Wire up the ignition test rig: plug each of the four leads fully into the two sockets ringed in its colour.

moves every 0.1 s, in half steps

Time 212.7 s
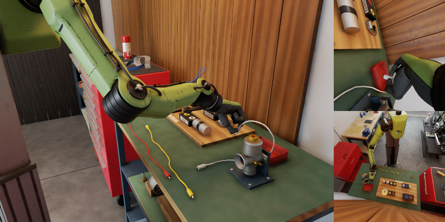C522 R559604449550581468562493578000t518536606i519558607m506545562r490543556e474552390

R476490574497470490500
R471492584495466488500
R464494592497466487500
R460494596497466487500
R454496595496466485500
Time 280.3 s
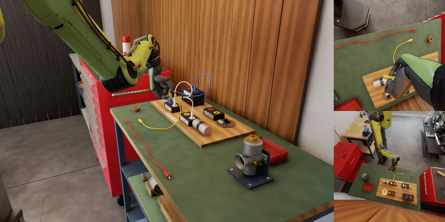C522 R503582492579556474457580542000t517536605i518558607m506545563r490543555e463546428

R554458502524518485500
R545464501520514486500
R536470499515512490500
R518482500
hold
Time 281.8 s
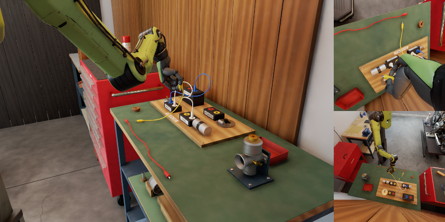C522 R511575494581553474468576556000t517536605i518558607m506545563r490543555e469543426

B486499545
R496496498 B483499557
B482499559
B484499553
B488500539
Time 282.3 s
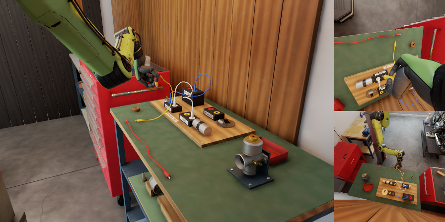C522 R486575507584553490458576549000t517536605i518558607m506545563r490543555e459543432

B494500519
hold
R501502502
hold
hold
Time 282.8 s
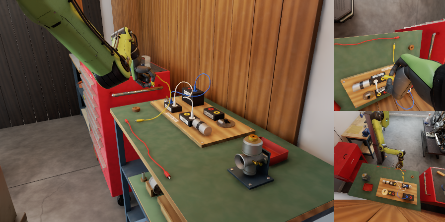C522 R484575508585553492457576548000t517536605i518558607m506545563r490543555e457543433

hold
hold
hold
R500496500502500499500
R500480503509498498500
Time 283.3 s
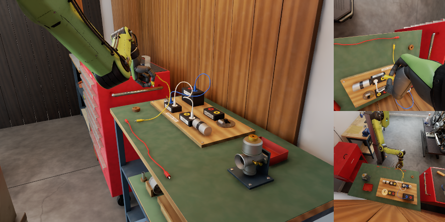C522 R484575508585553492457576549000t517536605i518558607m506545563r490543555e457543433

R502460506516496494500
R504440507525496492500
R505428506531494490500
R505420506535492489500
R504418505535492489500
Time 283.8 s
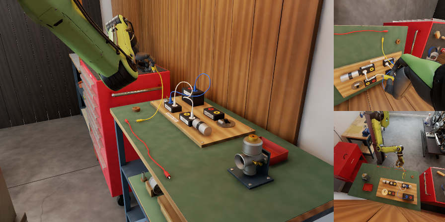C522 R485557511589545510460565565000t517536605i518558607m506545563r490543555e463543428

R503418503534494490500
R503422503532494492500
R503434500528494493500
R502450499521494493500
R502472499512496495500
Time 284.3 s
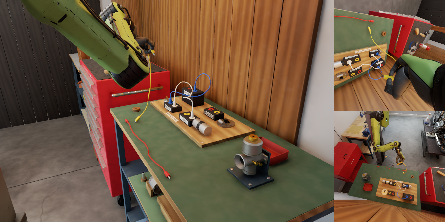C522 R485540512590535524460550576000t517536605i518558607m506545563r490543555e472540423

hold
R500498500
hold
hold
hold
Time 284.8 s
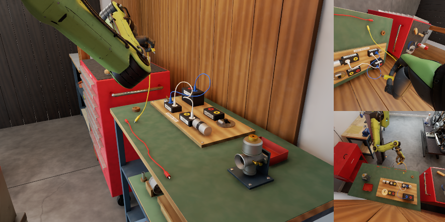C522 R485540512590535525460550577000t517536605i518558607m506545563r490543555e473540422

hold
B497500509
B492500524
R497498500 B488500540
B487499545
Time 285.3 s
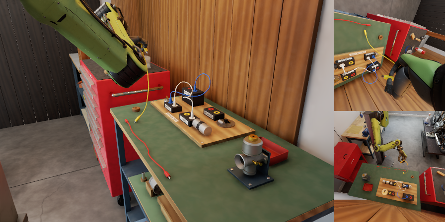C522 R475540516588535532454550573000t517536605i518558607m506545563r490543555e470540425

R496498498 B489500536
hold
R504502502
hold
hold
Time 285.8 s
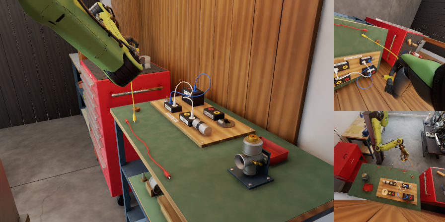C522 R468540518587535536451550571000t517536605i518558607m506545563r490543555e467540427

hold
hold
hold
hold
R501506502
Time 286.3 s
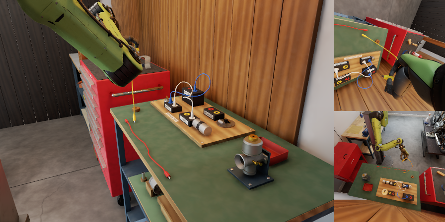C522 R468540518587535535451550571000t517536605i518558607m506545563r490543555e467540427

R500514500e500514500
R499522498e500526500
R499530498e500534503
R498536501e498538501
R500546500e500544500
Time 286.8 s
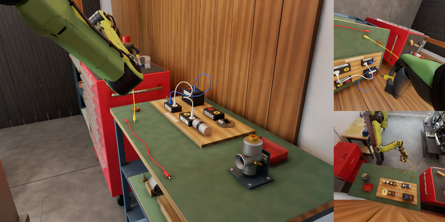C522 R468547517587535535451550571000t517536605i518558607m506545563r490543555e467546427

R500552500e500548497
R500558500e501550494
R498554501e500548497
R497546500e500546500
R497546500e500546500
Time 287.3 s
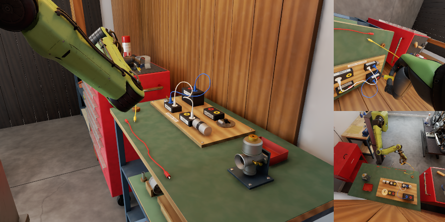C522 R468561517587535536451550571000t517536605i518558607m506545563r490543555e467559426

R498546501e500546500
R500546500e500546500
R500546500e500546500
R499546498e500546500
R497548500e500546500
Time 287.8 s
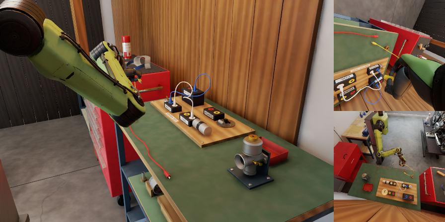C522 R468573517587535536451550571000t517536605i518558607m506545563r490543555e467571426

R498548501e500546500
R498548501e500546500
R500548500e500546500
R499548498e500546500
R499548498e500546500
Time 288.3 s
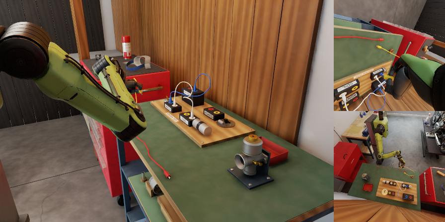C522 R468586517587535536451550571000t517536605i518558607m506545563r490543555e467584426

R497546500e500546500
R498546501e500546500
R498546501e498546501
R500548500e500546500
R500548500e500546500
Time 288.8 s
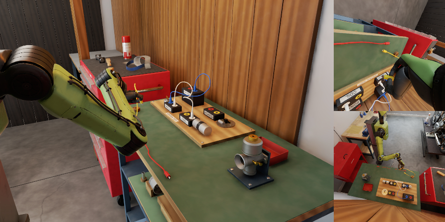C522 R468598518587535536451550571000t517536605i518558607m506545563r490543555e467596426

R500546500e500546500
R499546498e500546500
R497546500e500546500
R498546501e500546500
R498546501e500546500
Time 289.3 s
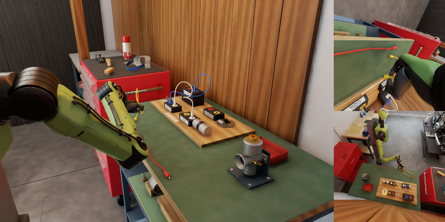C522 R468611518587535536451550571000t517536605i518558607m506545563r490543555e467609426

R500542500e500544503
R499534498e499542506
R500524500e500532503
R500518500e498520501
R500510500e500510500
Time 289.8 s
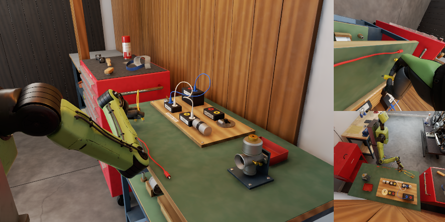C522 R468618518587535535451550571000t517536605i518558607m506545563r490543555e467618427

hold
hold
R500498500
R509488505503504500500
R520476512506508501500
R537462519511512501500
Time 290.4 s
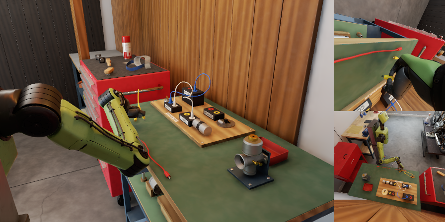C522 R470615519588534534453548574000t517536605i518558607m506545563r490543555e468617429

R548454523514514501500
R561444527518518503500
R571442529521522503500
R581440529522522505500
R584442526522522505500
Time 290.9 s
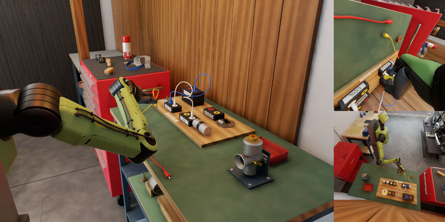C522 R487602525592532524465534587000t517536605i518558607m506545563r490543555e475607433

R589444522524524506500t500505498i501495497
R591448518525524508500t500506498i501493497
R592460514525522508500t500505498i501495497
R591480510525522511500t500506497i501494497
R582514502523520515500t501507496i502493496
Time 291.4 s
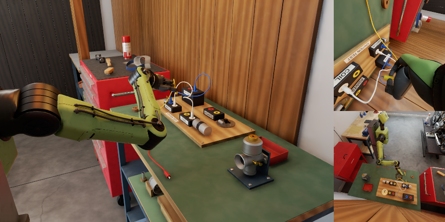C522 R511591529593536511483512598000t517536606i518558607m506545563r490543555e483596435

R567548493518518516500t501508496i502492496
R542572488513512515500t502510495i502490495
R523578486509508514500t502506497i501494497
R509570490505502509500t502504498i500495498
R503554495501496504500t501505498
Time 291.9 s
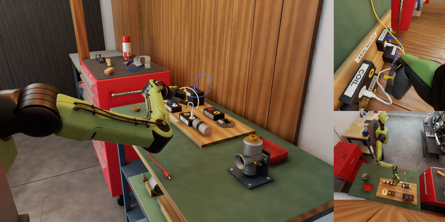C522 R521607527589546507493500600000t517536606i519558608m506545563r490543555e487596428

R499532498
hold
hold
hold
R500500500
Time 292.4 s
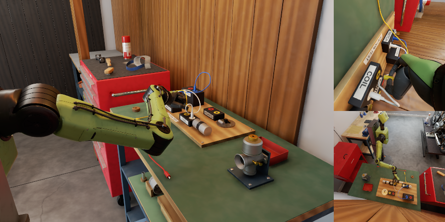C522 R521611527588547508491500600000t517536606i519558608m506545563r490543555e487597427

hold
hold
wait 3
R498498501
hold
R497498500
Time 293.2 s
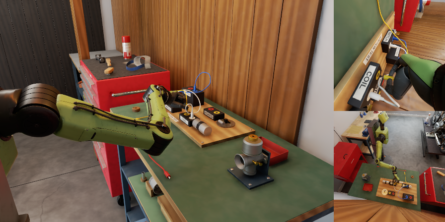C522 R521611527588547508491500600000t517536606i519558608m506545563r490543555e487597427

hold
hold
R500502500504502505500
R500506500506506508500
R502508499507508512500
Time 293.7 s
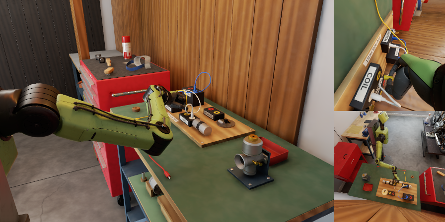C522 R521612527587550507494497600000t517536606i519558608m506545563r490543555e487597427

R502506499508508509500
R500506500505504506500
R500508500
R500508500
R500508500500498500500
